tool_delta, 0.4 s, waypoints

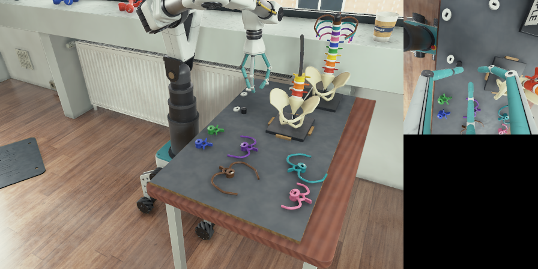R 194 574 1198, 5 100 -4, 68 -6 -73, 43, tips 0 -28 200, 24 13 199, -24 14 199. Base. Camera 1451, -2 55 83, 100 4 0

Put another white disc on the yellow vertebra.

R477423577507499490501t500500499i500500500m501500500
